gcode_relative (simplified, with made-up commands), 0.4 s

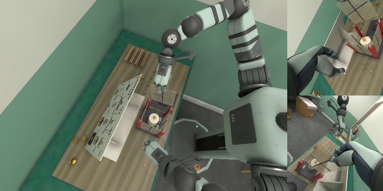R 447 -103 338, -18 14 -97, 27 96 9, 0, tips 12 35 104, 20 44 105, 5 44 105, -9 36 47. L 455 140 290, 1 0 -100, -78 63 0, 39, tips 13 -14 104, 20 -66 105, 6 -66 105, -8 -34 55. Base. Camera 540 168 880, -2 -39 -92, -99 -14 8

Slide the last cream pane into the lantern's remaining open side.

T1 G91 G1 X-1.1 Y0.1 Z-10.7
T2 G91 G1 X0.0 Y0.0 Z0.0 A0.0 B0.0 C0.0 S39.4
